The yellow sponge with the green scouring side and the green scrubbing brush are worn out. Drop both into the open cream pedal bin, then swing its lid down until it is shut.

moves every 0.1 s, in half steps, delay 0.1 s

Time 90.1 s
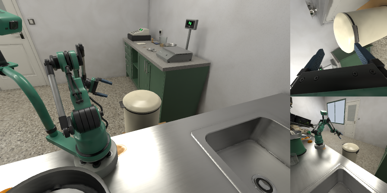C532 R453589407590541518460591493076

hold
hold
hold
hold
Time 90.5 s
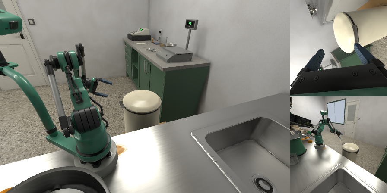C532 R453589407590541518460591493076

done
